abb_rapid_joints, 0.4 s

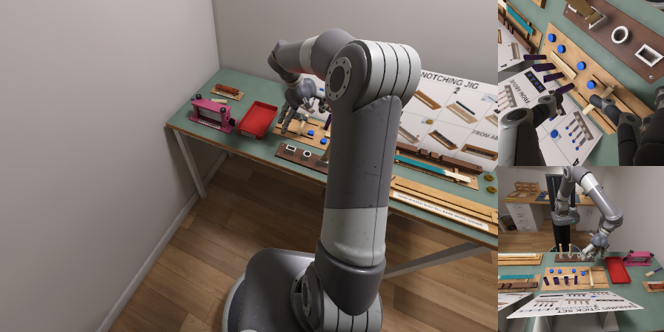R joints -4 37 14 83 -66 81 -94, 704 6 139, 13 -50 -86, -22 83 -52, 47, tips 0 -45 176, 30 124 157, 0 26 178, -30 124 157. Torso joints 712. Base. Camera 12 166 715, 57 8 -82, 13 -99 0
MoveAbsJ [-3.7,36.8,14.3,82.7,-66.3,80.9,-93.6], vmax, fine, tool0;
g_MoveTo 47.5;
Set_thumb [0.0,-45.0,175.7];
Set_index [30.3,124.3,156.6];
Set_middle [0.0,25.8,178.0];
Set_ring [-30.3,124.4,156.9];
Set_torso [711.9];
Set_base [0.0,0.0,0.0];

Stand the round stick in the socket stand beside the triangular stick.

MoveAbsJ [4.7,34.2,18.0,90.8,-56.5,52.3,-64.5], vmax, fine, tool0;
g_MoveTo 26.1;
Set_thumb [0.0,-26.5,175.8];
Set_index [30.3,123.8,157.3];
Set_middle [0.0,21.8,178.0];
Set_ring [-30.3,124.0,157.2];
